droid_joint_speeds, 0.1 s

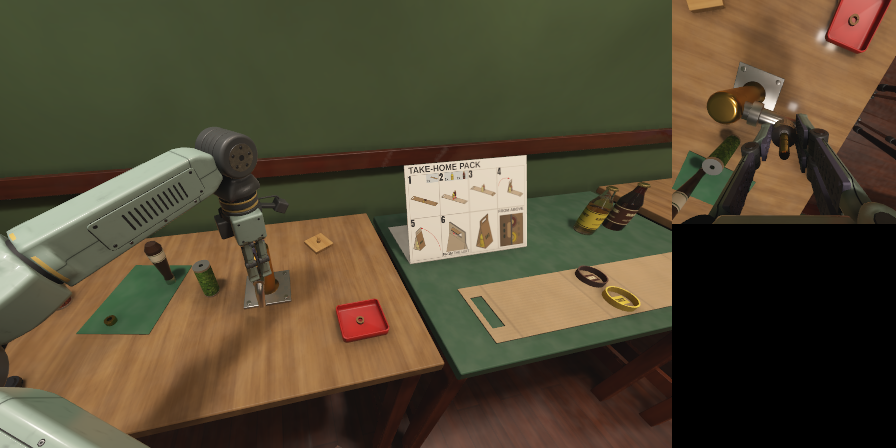R joints -66 105 73 111 70 100 23, 655 61 968, 0 0 -100, -94 -33 0, 29. Torso joints 618. Base. Camera 241 -19 1363, 78 -18 -60, -22 -98 0

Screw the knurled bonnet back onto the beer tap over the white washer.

[0.01, -0.05, -0.04, 0.01, 0.04, 0.05, 0.38, 1.00, 0.000, 0.000, 0.000, 0.00]
